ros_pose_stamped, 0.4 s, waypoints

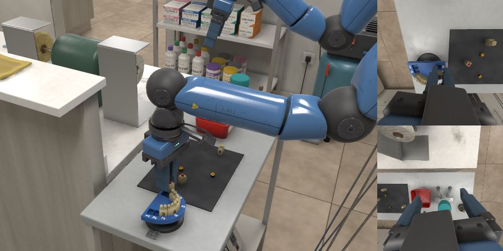R 559 -222 232, 25 0 -97, 0 -100 0, 94. L 554 246 73, 0 -1 -100, -36 -93 1, 14. Base. Camera 364 870 632, 19 -82 -54, -97 -25 4
right_pose: {position: {x: 0.5586, y: -0.2219, z: 0.2323}, orientation: {x: 0.992, y: 0.001, z: 0.125, w: 0.001}}
right_gripper: {position: 0.0940}
left_pose: {position: {x: 0.5542, y: 0.2463, z: 0.0729}, orientation: {x: 0.983, y: -0.182, z: 0.001, w: 0.004}}
left_gripper: {position: 0.0145}
base: {forward: 0.0000, left: 0.0000, turn_left: 0.000}

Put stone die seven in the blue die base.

right_pose: {position: {x: 0.5583, y: -0.2225, z: 0.2323}, orientation: {x: 0.992, y: 0.001, z: 0.126, w: 0.001}}
left_pose: {position: {x: 0.5540, y: 0.2496, z: 0.0698}, orientation: {x: 0.980, y: -0.199, z: -0.002, w: 0.001}}
left_gripper: {position: 0.0083}
base: {forward: 0.0001, left: -0.0001, turn_left: 0.000}
